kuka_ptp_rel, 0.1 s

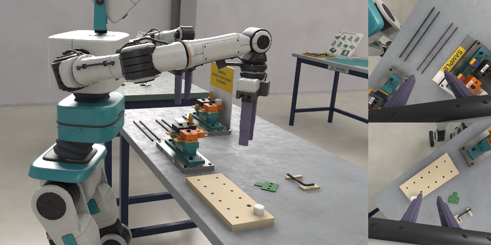R joints 107 43 -95 71 -80 100 -135, 549 -311 194, -1 0 -100, 28 96 0, 44. L joints 100 71 -83 130 -77 100 -137, 330 281 152, 0 0 -100, 30 95 0, 87. Torso joints 365. Base. Camera 455 -1417 546, -6 96 -28, 100 8 5

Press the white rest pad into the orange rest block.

R: PTP_REL {A1 -1.12, A2 -0.51, A3 -0.36, A4 -5.26, A5 -0.91, A6 -0.51, A7 -2.21}
